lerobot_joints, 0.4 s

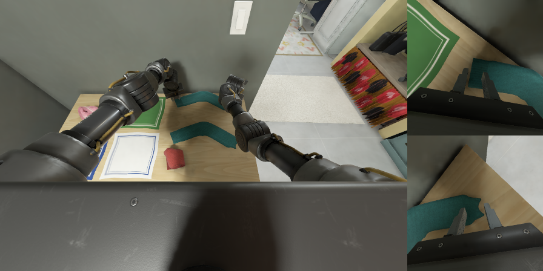R joints 43 -12 -13 48 49 -74 2, 692 -177 827, 28 -14 -95, -56 -83 -4, 41. L joints 70 -4 -71 7 -52 -27 108, 733 179 827, 30 9 -95, 37 -93 3, 32. Torso joints 805. Base. Head 0 62. Camera 115 0 1481, 47 0 -88, 0 -100 0
{"right_j1.pos": 43.3, "right_j2.pos": -11.7, "right_j3.pos": -13.3, "right_j4.pos": 48.2, "right_j5.pos": 49.4, "right_j6.pos": -74.4, "right_j7.pos": 2.4, "right_grip.pos": 37, "left_j1.pos": 70.3, "left_j2.pos": -4.1, "left_j3.pos": -70.9, "left_j4.pos": 6.8, "left_j5.pos": -52.5, "left_j6.pos": -26.7, "left_j7.pos": 108.2, "left_grip.pos": 29, "t1.pos": 804.7, "forward.pos": 0.0, "left.pos": 0.0, "turn_left.pos": 0.0, "pan.pos": 0.1, "tilt.pos": 62.0}

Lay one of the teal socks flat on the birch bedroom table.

{"right_j1.pos": 43.4, "right_j2.pos": -12.7, "right_j3.pos": -10.0, "right_j4.pos": 43.8, "right_j5.pos": 45.2, "right_j6.pos": -69.4, "right_j7.pos": 5.5, "right_grip.pos": 37, "left_j1.pos": 66.3, "left_j2.pos": -3.2, "left_j3.pos": -52.7, "left_j4.pos": 7.3, "left_j5.pos": -42.3, "left_j6.pos": -39.0, "left_j7.pos": 90.7, "left_grip.pos": 29, "t1.pos": 804.2, "forward.pos": 0.0, "left.pos": 0.0, "turn_left.pos": 0.0, "pan.pos": 0.0, "tilt.pos": 62.0}
